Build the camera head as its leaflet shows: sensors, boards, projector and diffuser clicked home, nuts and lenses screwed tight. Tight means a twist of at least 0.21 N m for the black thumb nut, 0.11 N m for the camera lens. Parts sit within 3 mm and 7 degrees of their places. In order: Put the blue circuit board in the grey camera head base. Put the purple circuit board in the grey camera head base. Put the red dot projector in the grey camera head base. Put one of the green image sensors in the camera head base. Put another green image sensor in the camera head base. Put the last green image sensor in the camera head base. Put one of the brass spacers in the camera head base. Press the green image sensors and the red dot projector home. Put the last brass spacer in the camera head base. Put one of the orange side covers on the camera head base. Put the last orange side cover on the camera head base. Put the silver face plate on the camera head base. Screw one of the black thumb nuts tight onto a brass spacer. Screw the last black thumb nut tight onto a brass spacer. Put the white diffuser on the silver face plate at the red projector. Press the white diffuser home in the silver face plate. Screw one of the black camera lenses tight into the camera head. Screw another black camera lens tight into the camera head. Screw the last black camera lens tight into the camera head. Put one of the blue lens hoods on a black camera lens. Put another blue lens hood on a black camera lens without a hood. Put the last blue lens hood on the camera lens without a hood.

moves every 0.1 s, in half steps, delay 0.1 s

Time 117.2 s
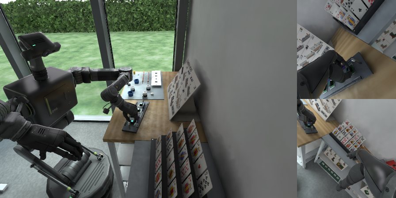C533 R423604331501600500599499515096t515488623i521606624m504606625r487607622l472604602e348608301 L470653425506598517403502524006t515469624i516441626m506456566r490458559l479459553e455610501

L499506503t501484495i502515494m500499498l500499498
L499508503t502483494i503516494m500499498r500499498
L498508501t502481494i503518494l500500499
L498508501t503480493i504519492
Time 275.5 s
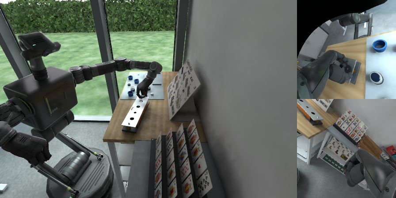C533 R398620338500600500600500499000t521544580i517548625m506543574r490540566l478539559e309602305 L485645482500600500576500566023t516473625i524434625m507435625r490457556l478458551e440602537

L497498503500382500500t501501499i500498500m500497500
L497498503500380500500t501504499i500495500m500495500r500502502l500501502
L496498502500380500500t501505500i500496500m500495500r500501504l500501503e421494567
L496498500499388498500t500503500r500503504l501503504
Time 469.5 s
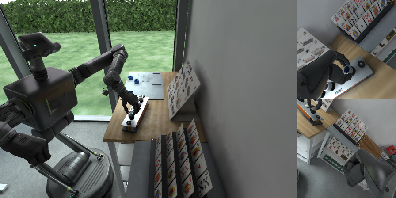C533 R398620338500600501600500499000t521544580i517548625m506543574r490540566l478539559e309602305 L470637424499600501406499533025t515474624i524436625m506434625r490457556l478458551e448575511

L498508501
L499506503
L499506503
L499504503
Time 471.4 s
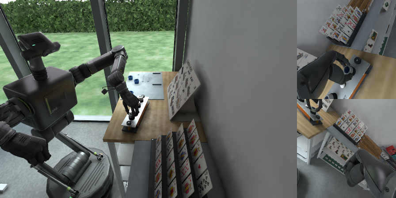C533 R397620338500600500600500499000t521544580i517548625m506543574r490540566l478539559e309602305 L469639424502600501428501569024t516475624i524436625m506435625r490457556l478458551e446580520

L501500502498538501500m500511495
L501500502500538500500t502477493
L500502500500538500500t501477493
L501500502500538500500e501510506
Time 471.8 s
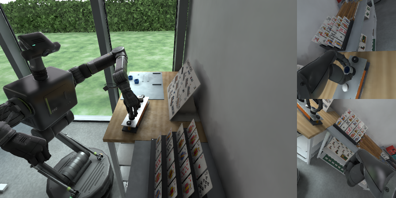C533 R398620338500600500600500499000t521544580i517548625m506543574r490540566l478539559e309602305 L469639424502600500448501586024t516475624i524437625m506435624r490457556l478458551e446583523

L501500502500538500500
L501500502500538500500
L501500502498538501500
L501500502498538501500
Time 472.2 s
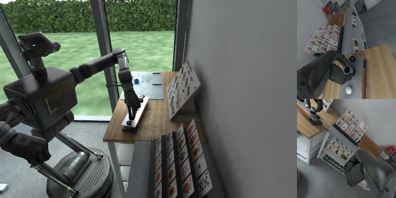C533 R397620338500600500600500499000t521544580i517548625m506543574r490540566l478539559e309602305 L469639424502600500472500596024t516475624i524437625m506435624r490457556l478458551e446585524

L501500502500538500500
L501502502500538500500
L501502502500538500500e508514490
L501500502500538500500
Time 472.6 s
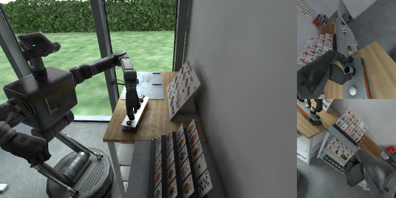C533 R397620338500600500600500499000t521544580i517548625m506543574r490540566l478539559e309602305 L469639424502600499498501600024t516475624i524437625m506435624r490457556l478458551e448589523

L501500502500538500500
L501502502500538500500
L501502502500538500500
L501502502500538500500
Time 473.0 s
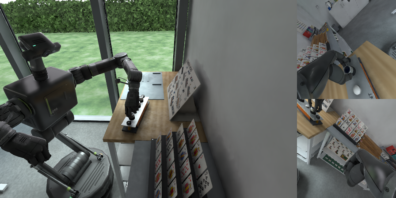C533 R398620338500600500600500499000t521544580i517548625m506543574r490540566l478539559e309602305 L469639424502600499524501597024t516475624i524437625m506435624r490457556l478458551e450592519

L501500502500538500500
L501500502500538500500e512506473
L501502502500538500500t499478494
L501502502500540500500
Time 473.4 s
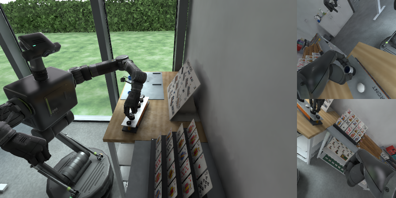C533 R398620338500600500600500499000t521544580i517548625m506543574r490540566l478539559e309602305 L469639425501600498548501588024t516475624i524436625m506435624r490457556l478458551e452594514

L501502502500540500500
L503500501500538500500
L503502501500538500500
L502502499500538500500e509500463
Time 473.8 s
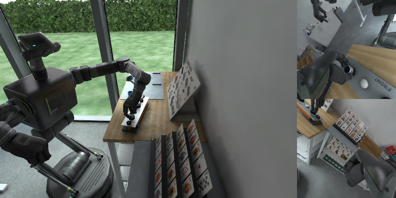C533 R398620338500600500600500499000t521544580i517548625m506543574r490540566l478539559e309602305 L469639425501600498569501572024t516475624i524436625m506435624r490457556l478458551e454596508

L501502502500538500500
L503500501500538500500
L502502499500538500500
L502502499500538500500
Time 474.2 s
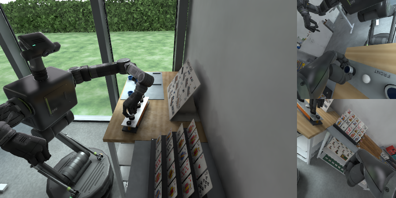C533 R398620338500600500600500499000t521544580i517548625m506543574r490540566l478539559e309602305 L469639425500600498586501552024t516474624i524436625m506435624r490457556l478458551e455596501

L500500500500538500500
L500500500502538499500e506496460
L502502499502540499500
L502502499500540500500t498478493m500511496
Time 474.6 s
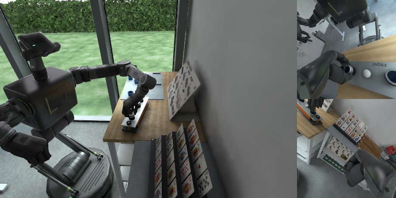C533 R398620338500600500600500499000t521544580i517548625m506543574r490540566l478539559e309603305 L469639425500600498596501528024t516474624i524436625m506435624r490457556l478458551e457596494

L500500500500538500500
L500502500500538500500
L502502499500538500500e500496462
L502500499500530500500
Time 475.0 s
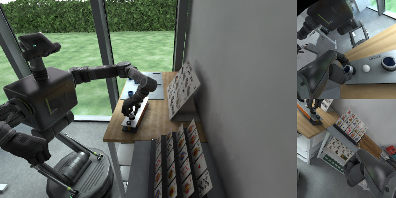C533 R398620338500600500600500499000t521544580i517548625m506543574r490540566l478539559e309602305 L469639425499600498600501502024t516474624i525436625m507434625r490457556l478458551e457596487

L500500500502516499500
hold
hold
L499500498501498497500t499484496i498508498m500509497
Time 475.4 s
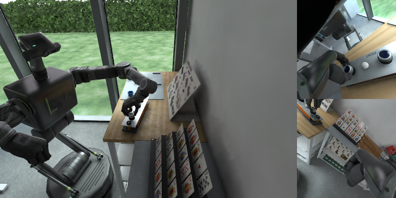C533 R398620338500600500600500499000t521544580i517548625m506543574r490540566l478539559e309602305 L469639425499600499600501492024t515474624i525436625m507434625r490457556l478458551e457596485

L501498497503494497500t500494499i499503499m500503499
L501498497502484499500t500501500i500499500m500499500
L501498497502468499500t500501500i500499500
L500500500499438498500t500502500i500499500m500499500e500502553
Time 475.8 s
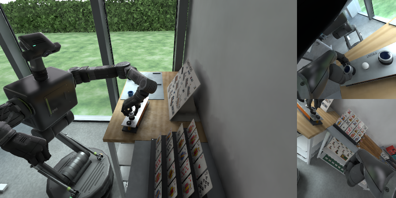C533 R398620338500600501600500499000t521544580i517548625m506543574r490540566l478539559e309602305 L470639425499600500600501499027t516475625i525434626m507432625r490457556l478458551e457596486

L499498503499408498500t500502500i500499500m500498500
L500498504500392500500t500505500i499494500m500495500r500501501l500501501e486492603
L500496504498388501500t499504500i499494499r500501502
L499496503498388501500r500502506l500501504
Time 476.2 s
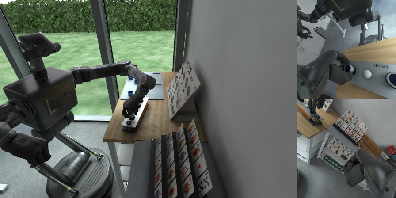C533 R398620338500600501600500499000t521544580i517548625m506543574r490540566l478539559e309602305 L470640424500600501582499557035t516479624i525429626m507429625r490458556l478459551e455595504

L497498503498388501500i499499500m499499500r500501504l501501504e469484596
L497496503498390501500l501501506
L498496501497392499500r500502503e464450565
L498496501497404499500r500502503l500500504
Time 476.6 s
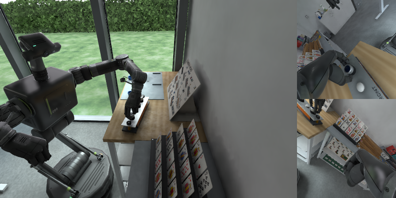C533 R398620338500600501600500499000t521544580i517548625m506543574r490540566l478539559e309602305 L470640425500600501520499598039t515480624i524426625m506427625r490459561l479461557e449589520

L496496502497412499500r500501503l500500502
L496498502500418500500e483450506
L498496501500420500500r500499502
L498498501500422500500e500472480
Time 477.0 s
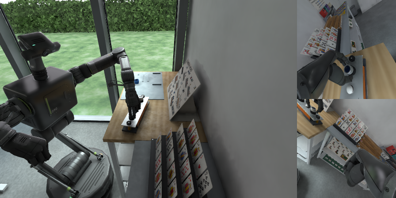C533 R398620338500600500600500499000t521544580i517548625m506543574r490540566l478539559e309602305 L470639425500600500461500592039t515480624i523427625m506427625r490461564l478461559e445579523

L499498503500416500500
L498498501500408500500
L500498500499402498500
L502498499499394498500
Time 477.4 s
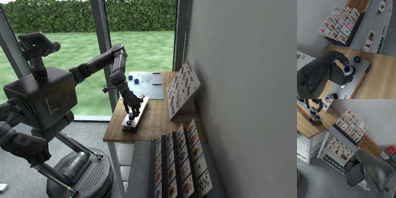C533 R398620338500600500600500499000t521544580i517548625m506543574r490540566l478539559e309602305 L469639425499600500416499555039t515480624i523427625m506427625r490460566l478461559e447575515

L500498500500390500500e517468398
L500498500501388502500
L499498503503388501500e509480390
L499498503502388499500
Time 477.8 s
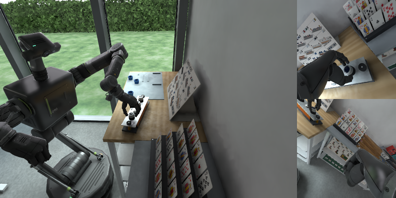C533 R398620338500600501600500499000t521544580i517548625m506543574r490540566l478539559e309602305 L470639424500600499402499482039t515480624i523427625m506427625r490460566l478461559e450570495

L497498503503388501500e500492403
L496500502501388502500e487480405
L496498502501388502500e485484414
L498498501500388500500
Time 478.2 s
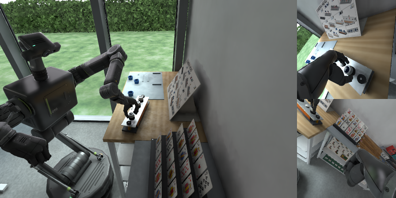C533 R398620338500600500600500499000t521544580i517548625m506543574r490540566l478539559e309602305 L470639424500600500442500419039t515480624i523427625m506427625r490460566l478461559e448567476

L499498503501400502500e497514446
L499500503501436502500
L499496503500476500500
hold
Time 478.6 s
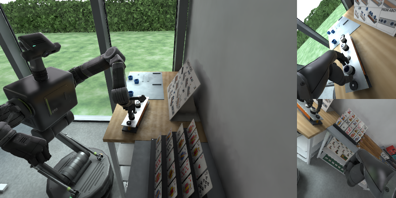C533 R398620338500600501600500499000t521544580i517548625m506543574r490540566l478539559e309602305 L470639424500600500495500400039t515480624i523427625m506427625r490460566l478461559e448569470

hold
Lt500499500i500501500
L498500501500504500500t500493500i500506500m500506500
L498500501500508500500t500488500i500511500m500511500
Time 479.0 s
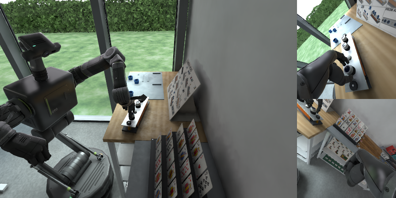C533 R398620338500600500600500499000t521544580i517548625m506543574r490540566l478539559e309602305 L470639424500600500495500400037t515480624i523427625m506427625r490460566l478461559e448569470

L499498503500514500500t501491498i500504499m500504499r500500499l501500499
L499498503500520500500t502481494i499509497m500508496r500500497l501500498
L499498503500532500500t503469487i498514494m500513493l501500497
L499496503500546500500t503467487i498516495m500515494r500500497
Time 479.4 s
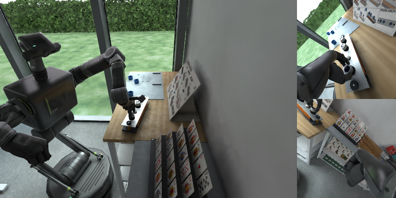C533 R398620338500600501600500499000t521544580i517548625m506543574r490540566l478539559e309602305 L470639424500600500484500401025t516472624i524433625m506432624r490460564l479461558e447568471

L500496504498570501500t503467487i498517495m499516494r500500497l500500498
L502496504497594499500r500500497l500500498e494474549
L502496504499606498500t503467486r500500497l500500498
L501496502499610498500r500500497l500499498
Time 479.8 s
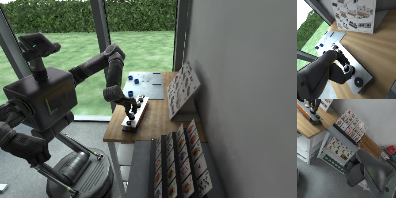C533 R398620338500600501600500499000t521544580i517548625m506543574r490540566l478539559e309602305 L470639424500600500436499423024t515472624i524434625m505434624r491460560l479461555e447564480

L501496502500608500500t503468486i498515495m501514494l500499498e498494587
L501496502500610500500
L501498502500610500500t502469488i498514496m501513495r499499498l500499498e494514604
L501498502497610499500
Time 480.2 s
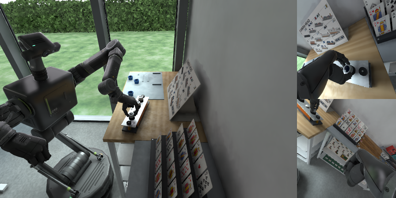C533 R398620338500600501600500499000t521544580i517548625m506543574r490540566l478539559e309602305 L469639425499600501401500489024t515472624i524434625m506434624r491460558l479460553e446565499

L501496502497608499500t502470488r500499499e487534602
L503498501498608501500t502471489i498513496m499512495r500498499l500499499
L503498501498600501500e487534572
L503498501498590501500t503472490
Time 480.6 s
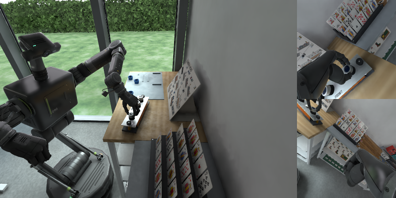C533 R398620338500600501600500499000t521544580i517548625m506543574r490540566l478539559e309602305 L469639425500600501419499559024t515473624i524434625m506434624r490458556l478458551e444572517

L503498501497584499500
L502498499498580501500t502473490i497512496m501511496
Re502500499 L502498499498578501500e516572517
L502498499498582501500e527598501
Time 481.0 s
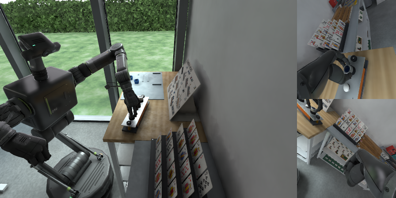C533 R398620338500600500600500499000t521544580i517548625m506543574r490540566l478539559e309602305 L469639425500600501465499594024t515473624i524434625m506434624r490458556l478458551e445581523

L502498499499590503500t502472490e532606483
L502498499501600502500
L502498499499606503500t501471489i498513496
L500498500499610503500
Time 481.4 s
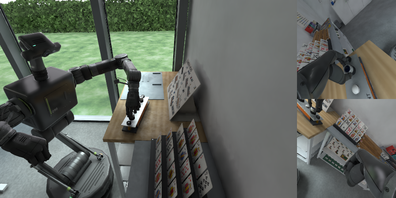C533 R398620338500600500600500499000t521544580i517548625m506543574r490540566l478539559e309602305 L470639425501600501527499596024t517473624i523433625m506434625r490458556l478458551e451597517

L500498500499610503500
L499498498501612502500t500471489i498515495m499513495e525502396
L499498498501612502500e520488390
L497498499503612501500
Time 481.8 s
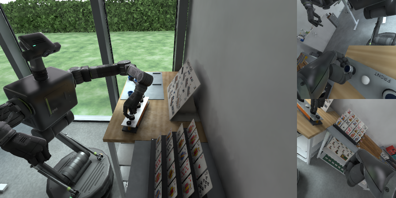C533 R398620338500600500600500499000t521544580i517548625m506543574r490540566l478539559e309602305 L470639425501600499586500551024t517472624i523433625m506433625r490458556l478458551e456598498

L497498499503612501500e505480395
L497498499503596501500e498466413
L498498501501556502500
hold
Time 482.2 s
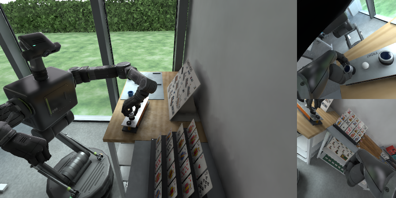C533 R398620338500600500600500499000t521544580i517548625m506543574r490540566l478539559e309602305 L470639425500600500599500485024t516472624i523433625m506433625r490458556l478458551e456594482

Lt500471489
hold
Lt500475491i499513496m500511496
L497498499502496499500t500489497i499505498m500505498
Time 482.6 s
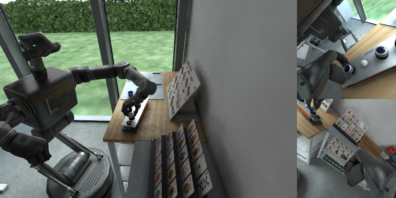C533 R398620338500600500600500499000t521544580i517548625m506543574r490540566l478539559e309602305 L470639425500600500598500481024t515472624i523433625m506433625r490458556l478458551e456594482

L498498501500490500500t500501500i500499500m500499500
L498498501500458500500t500501500i499499500e501496530
L498498501500418500500t500502500i499499500m500499500
L499498503500392500500t500501500i500498500m500498500e494496597
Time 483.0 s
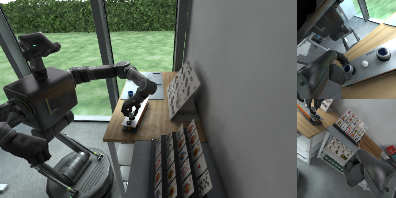C533 R398620338500600501600500499000t521544580i517548625m506543574r490540566l478539559e309602305 L470639424500600500600500500028t515474624i524431625m506432625r490458556l478458551e456593488

L498498505498384501500t500504500i500496500m500495500
L498496505498382501500t500506500i500495500r500502503l500500503
L497496503498384501500t500505500i500497500r500502506l501502505e472486607
L499496503497386499500t500502500i500500501m501499500r500501504l501503506
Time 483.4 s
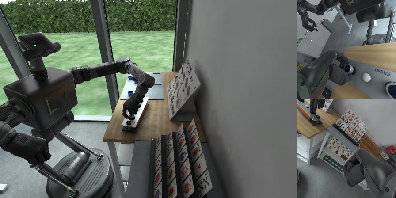C533 R398620338500600501600500499000t521544580i517548625m506543574r490540566l478539559e309602305 L470640424500600501570499571037t515479624i523426625m506427625r490459558l478458552e453592509

L499498503497388499500i500501500r500500502l500501503
L498496501497396499500r500500502l500500502e464448560
L498496501498406501500l500500502
L498496501498414501500r500500502
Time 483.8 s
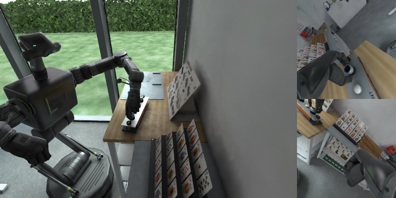C533 R398620338500600501600500499000t521544580i517548625m506543574r490540566l478539559e309602305 L470640424500600501504499600038t515480624i523427625m506427625r490460562l478460557e447583522

L498498501498418501500r500500502e477440504
L498498501499420498500r500500502l501500501
L496496502500422500500r500500502e494466483
L498498501500416500500r500500502e510496478
